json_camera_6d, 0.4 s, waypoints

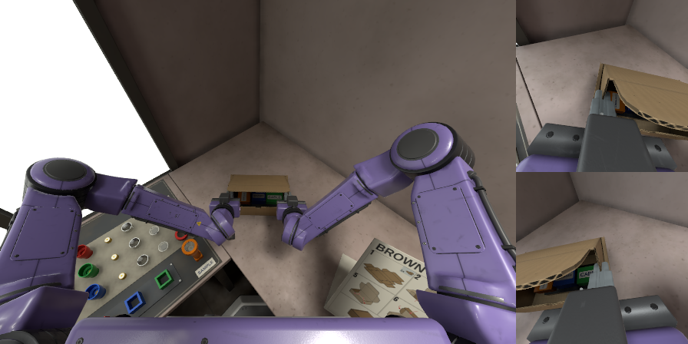R 111 91 725, 2 -37 93, 100 3 -1, 2. L -106 86 726, 1 -32 95, 100 -1 -2, 2. Base. Head 0 52. Camera 734, 0 -62 -79
{"right": {"position": [0.111, 0.091, 0.725], "rotation": [0.025, -0.929, -0.368, 1.000, 0.030, -0.006], "gripper": 0.002}, "left": {"position": [-0.106, 0.086, 0.726], "rotation": [-0.016, -0.947, -0.322, 1.000, -0.011, -0.017], "gripper": 0.002}, "base": [0.000, 0.000, 0.000], "head": [0.001, 0.907]}

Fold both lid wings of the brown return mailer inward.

{"right": {"position": [0.112, 0.092, 0.725], "rotation": [0.027, -0.934, -0.357, 1.000, 0.030, -0.003], "gripper": 0.000}, "left": {"position": [-0.106, 0.089, 0.727], "rotation": [-0.009, -0.935, -0.353, 1.000, -0.004, -0.016], "gripper": 0.018}, "base": [0.000, 0.000, 0.000], "head": [0.001, 0.907]}
